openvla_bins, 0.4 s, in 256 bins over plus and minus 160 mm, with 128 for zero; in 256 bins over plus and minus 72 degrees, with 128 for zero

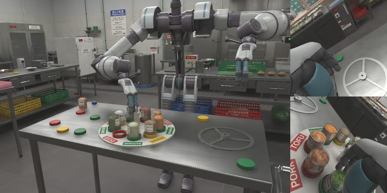R -72 70 1205, 3 97 25, 27 24 -93, 58, tips 21 18 153, 31 96 155, 5 96 155. L 435 -75 1014, 2 97 25, 37 -24 90, 75, tips 21 -10 153, 30 -106 155, 6 -106 155. Base. Camera 445, -3 -97 -25

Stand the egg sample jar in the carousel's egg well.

115 93 129 128 135 130 173 128 123 128 128 134 128 128 134 128 128 128 128 128 128 128 162 128 128 128 128 128 128 128 128 128 128 128 128
